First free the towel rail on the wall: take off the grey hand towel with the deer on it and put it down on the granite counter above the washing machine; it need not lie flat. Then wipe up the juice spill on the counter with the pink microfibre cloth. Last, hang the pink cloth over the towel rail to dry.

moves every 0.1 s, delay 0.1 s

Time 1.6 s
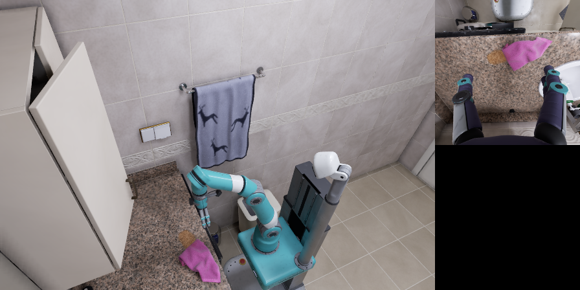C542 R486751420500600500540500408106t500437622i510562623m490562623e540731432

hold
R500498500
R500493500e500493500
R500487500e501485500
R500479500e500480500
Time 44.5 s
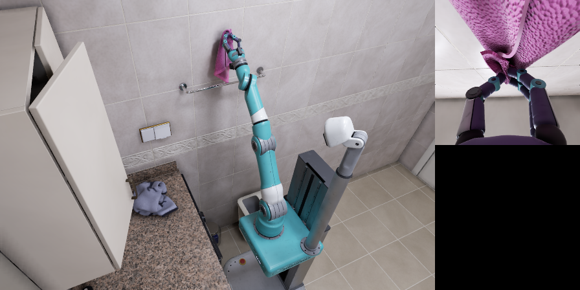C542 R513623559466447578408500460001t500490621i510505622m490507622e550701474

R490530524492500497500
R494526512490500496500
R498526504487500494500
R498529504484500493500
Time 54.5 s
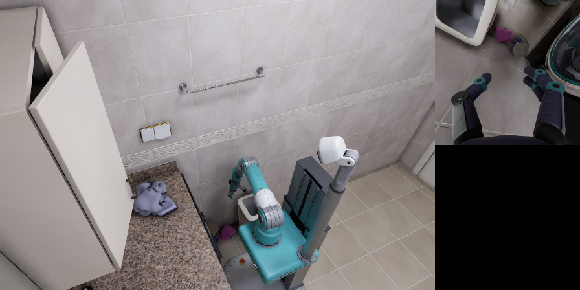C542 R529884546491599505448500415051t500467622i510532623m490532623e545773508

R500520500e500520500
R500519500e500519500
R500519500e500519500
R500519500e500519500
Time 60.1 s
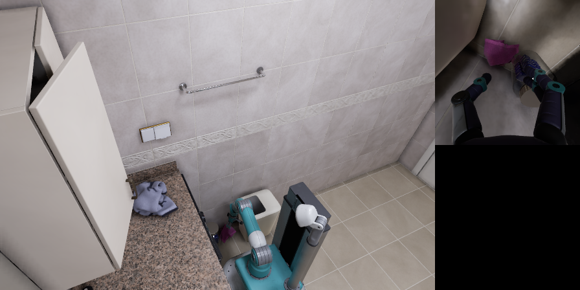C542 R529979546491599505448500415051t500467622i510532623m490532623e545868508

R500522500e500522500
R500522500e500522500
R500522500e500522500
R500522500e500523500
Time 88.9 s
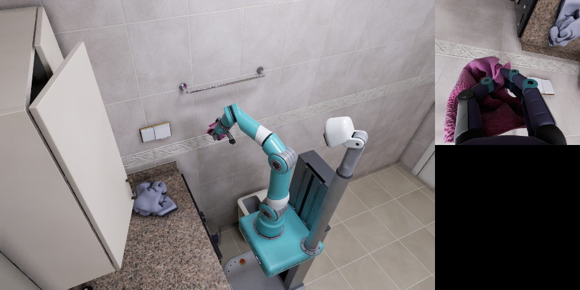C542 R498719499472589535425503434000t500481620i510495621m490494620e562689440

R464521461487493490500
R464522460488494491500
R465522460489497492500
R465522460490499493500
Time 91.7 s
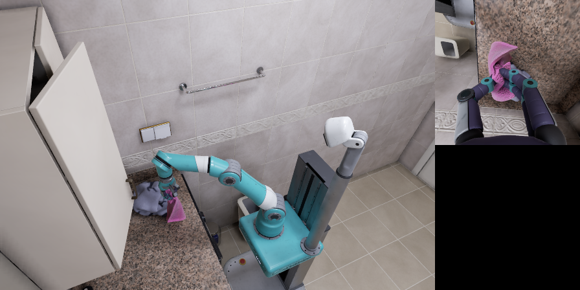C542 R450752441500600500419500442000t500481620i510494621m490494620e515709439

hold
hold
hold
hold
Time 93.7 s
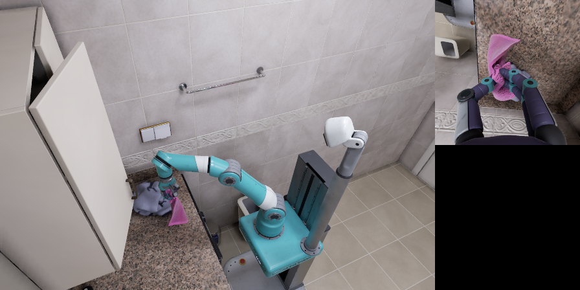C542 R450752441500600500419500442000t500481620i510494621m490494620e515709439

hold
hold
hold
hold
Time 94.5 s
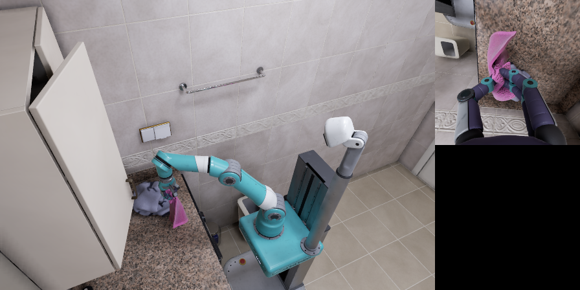C542 R450752441500600500419500442000t500481620i510494621m490494620e515709439

hold
hold
hold
hold
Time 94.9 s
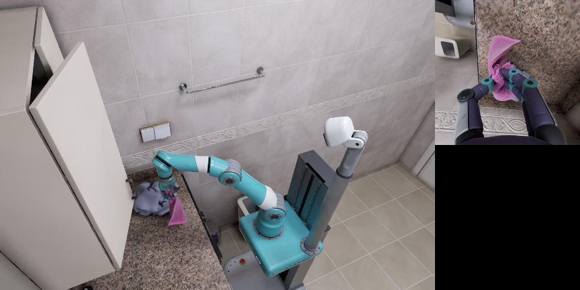C542 R450752441500600500419500442000t500481620i510494621m490494620e515709439

hold
hold
hold
hold
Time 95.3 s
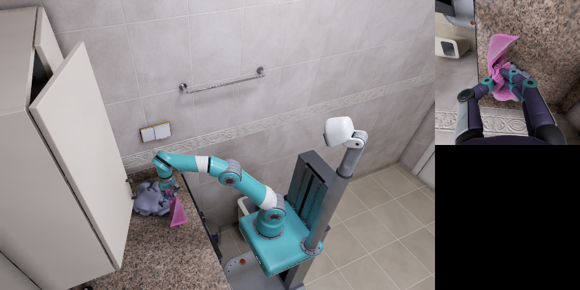C542 R450752441500600500419500442000t500481620i510494621m490494620e515709439

hold
hold
hold
hold
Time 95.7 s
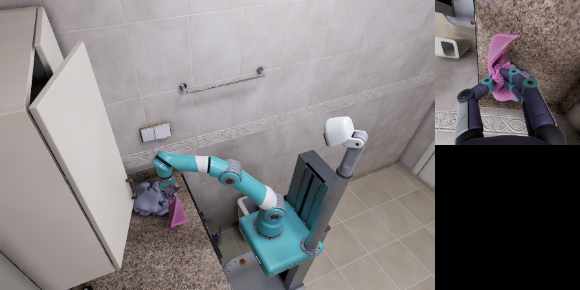C542 R450752441500600500419500442000t500481620i510494621m490494620e515709439

hold
R500501495500504500500
R500502490500508500500
R500503483500513500500
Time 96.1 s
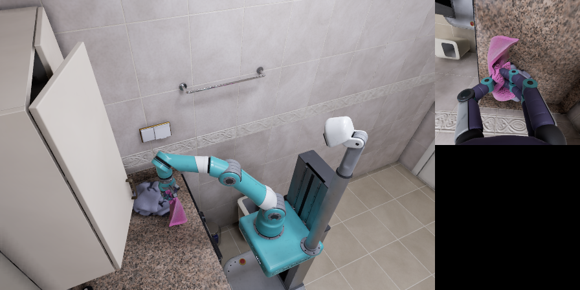C542 R450753440500600500417500445000t500481620i510494621m490494620e515709439

R500504479500516500500
R500505477500518500500
R500506476500519500500
R499506476499519500500
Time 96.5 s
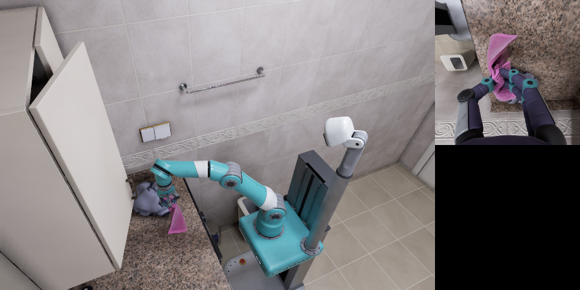C542 R450755431500600501406500465000t500481620i510494621m490494620e515709435

R499506475499519500500
R500506476500519500500
R500506475500519500500
R502510474500519500500
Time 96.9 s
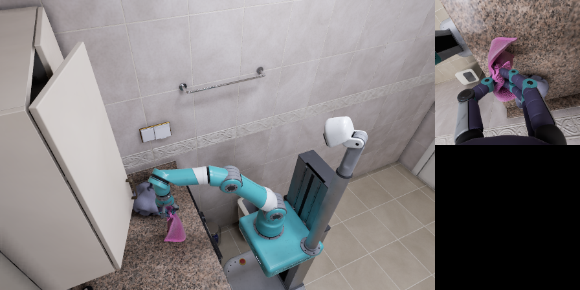C542 R450757420500600501400500494000t500481620i510494621m490494620e515710429

R504515474499518500500
R509524475499514500500
R512532477500510501500
R515537480500506500500
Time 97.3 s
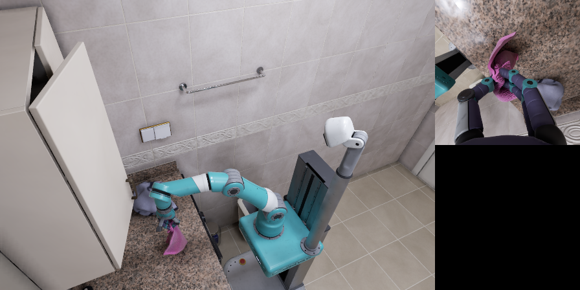C542 R453767410500600501401500514000t500481620i510494621m490494621e517708425

R517538482499504500500
R518538483499503500500
R520537483
R521534483500501500500
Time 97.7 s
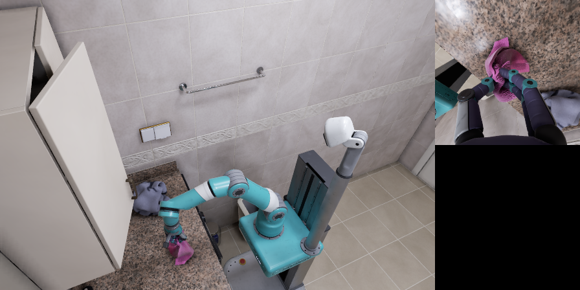C542 R461783402500600500402500519000t500481620i510494621m490494621e520707422

R522531483500501500500
R522528483
R523526482
R525524482
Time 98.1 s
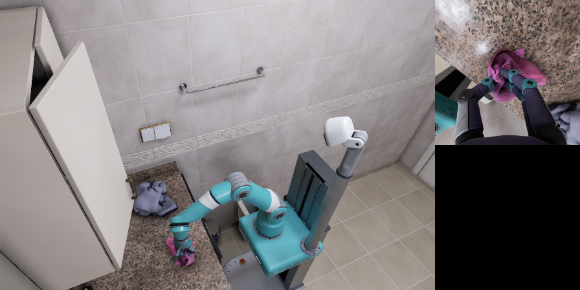C542 R470795395500600500402500519000t500481620i510494621m490494621e523706418

R526523482
R526522482
R525522482
R521518485
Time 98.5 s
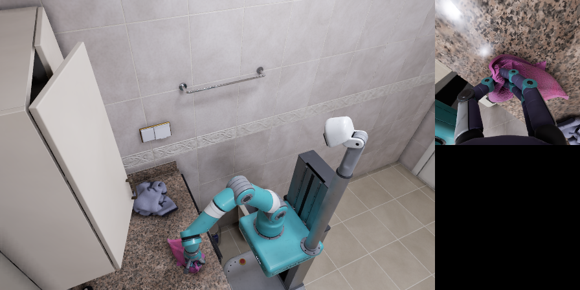C542 R480803389500600501402500519000t500481620i510494621m490494621e524706414

R516514489i500481485m500480485
R509508494t500518493i500495495m500495495
Rt500495501i500525504m500525504
Rt500477503i500543504m500543504
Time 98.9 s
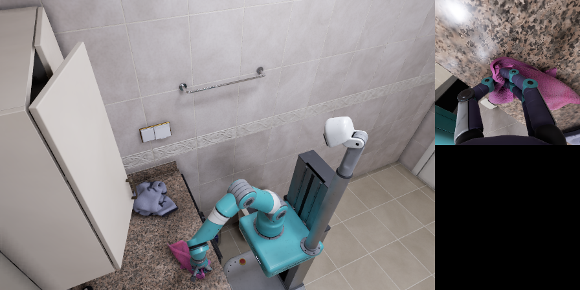C542 R485808384500600500402500520001t500482620i510498621m490497621e526707411

Rt500472502i500548501m500548502
Rt500476501i500537498m500543497
Rt500490499i500518497m500530494
Ri500505499m500509498
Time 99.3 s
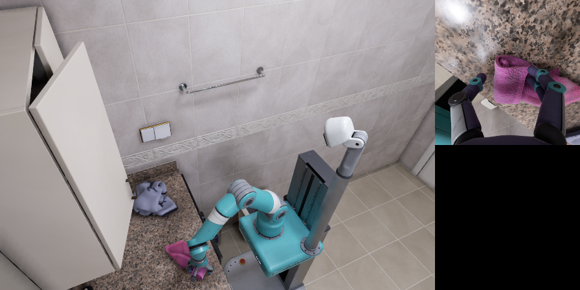C542 R485808385500600500402500520075t500456622i510543623m490547622e526707411

Rm500497501
hold
hold
Rm500497501
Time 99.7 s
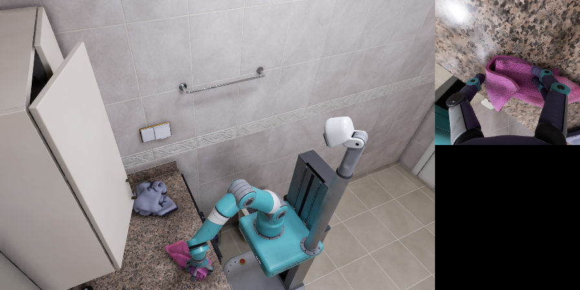C542 R485808385500600500402500520073t500456622i510543623m490545623e526707411

hold
hold
hold
R501489500500497500500
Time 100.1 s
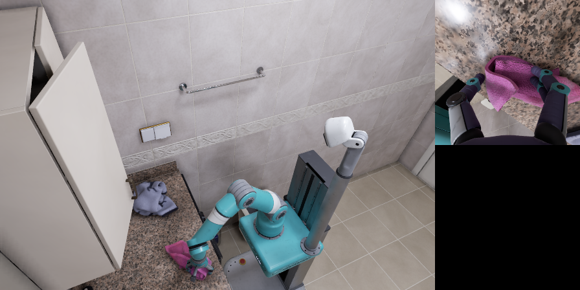C542 R485808385500600500402500520073t500456622i510543623m490543623e526707411

R501477500500494500500
R502463501500490500500
R502456503500486500500t500503500i500496500m500496500
R503456507500483500500t500504500i500495500
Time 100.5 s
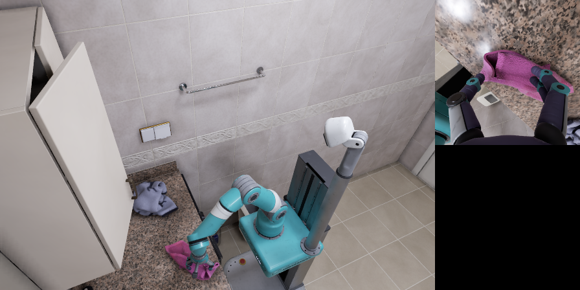C542 R486795385500600500400500506072t500456622i510543623m490543623e532701415

R504462512501482500500i500495500m500496500
R505469515501481500500t500503500i500496500m500495500
R504476517500481499500t500502500
R504480517500482499500t500502500
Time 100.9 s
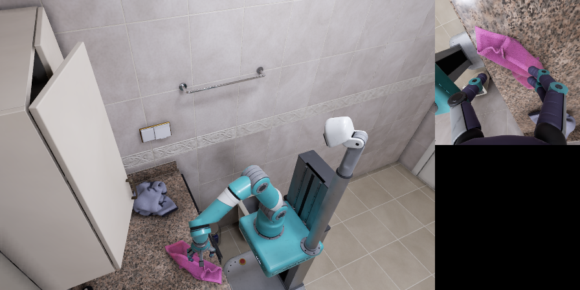C542 R488781391499600500402499480063t500460622i510537623m490537623e539696421

R504482516501484499500t500498500m500499500
R503486513501487500500t500505500i500494500m500495500
R502491509500491500500t500502500i500499500m500500499
R501496504500495500500t500506500i500495500m500495500
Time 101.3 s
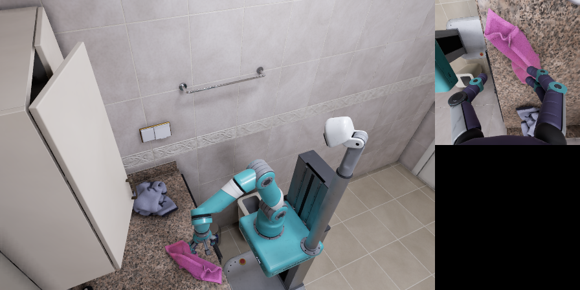C542 R489776396500600500408500462057t500463622i510534623m490534623e543694425

R500498502t500500501i500502500m500502500
Rt500499500
hold
hold
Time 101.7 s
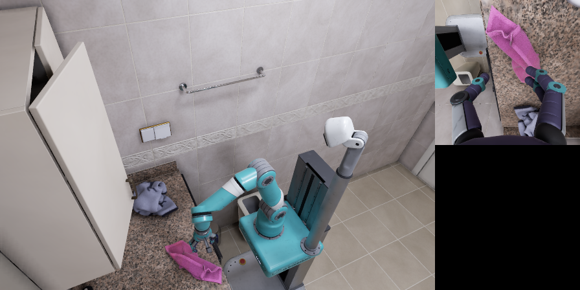C542 R489775397500600500408500460058t500463622i510535623m490536623e543694425

hold
R504509494500498500500t500504500i500496500m500496500
R509519488500496500500t500510500i500495500m500495500
R516530481500493500500t500505500i500495500
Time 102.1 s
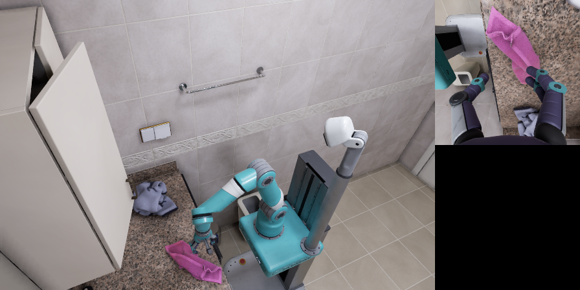C542 R491779394500600500409500458053t500466622i510534623m490534623e543694424

R519536477500491500500t500505500i500495500m500495500
R521541475500490500500t500504500i500495500m500495500
R520541476500491500500i500495500m500495500
R516536482499493500500t500509498i500493499m500493499
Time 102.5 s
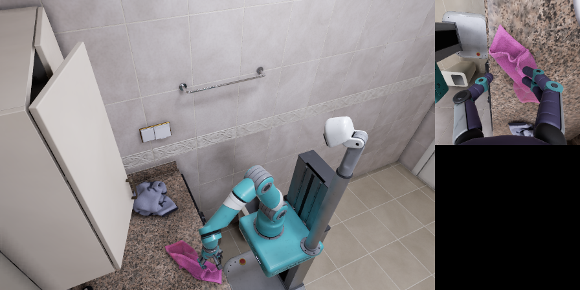C542 R499795385500600501416500446042t500472622i510528623m490528623e539697416

R511529488499495500500t500501500i500498500m500498500
R506522493
R504519496500498499500
R502519498
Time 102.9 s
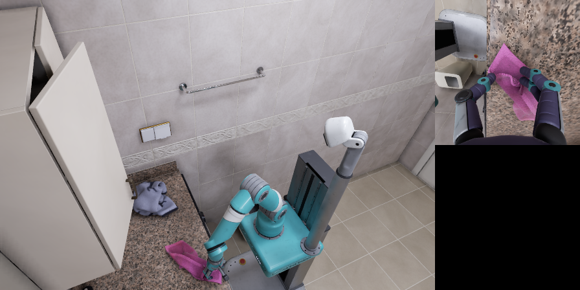C542 R502805381500600501418500442038t500473622i510526623m490526623e536701411

R501519499
R500518499
R500516500
R500510500
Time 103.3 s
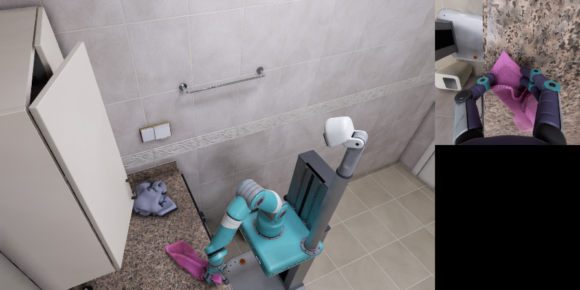C542 R502813381500600501419501442039t500473622i510526623m490526623e532704407

hold
Rt500504500i500496500m500496500
R500502500500500500500t500505500i500495500
hold
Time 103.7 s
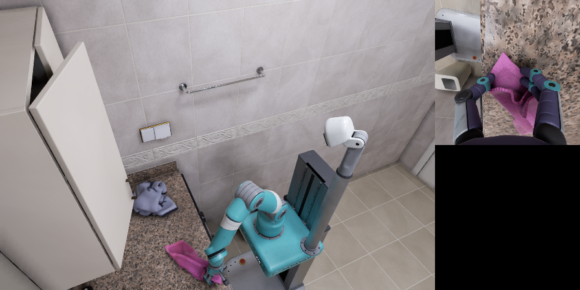C542 R502813381500600500419500442035t500475622i510524623m490525623e532704407

Rt500505500i500495500m500496501
Rt500505500i500495500m500496501
Ri500495500
Rt500504500i500495500m500496500
